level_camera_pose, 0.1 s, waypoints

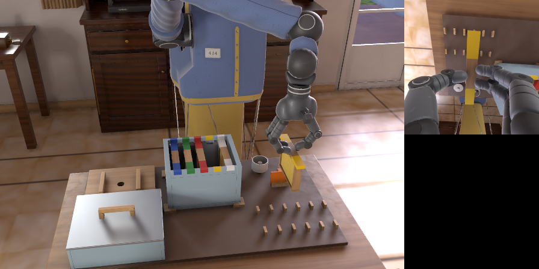R 255 660 979, 0 100 -1, -99 0 -12, 15, tips 0 -20 159, 15 17 160, -15 17 160. Base. Camera 893, 0 53 85, 100 1 0
R564665495500600499401500488015t500500500i500500500m500500500 B500500500

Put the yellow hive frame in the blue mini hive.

R558662498500600500401500488000t500503498i500497499m500498499
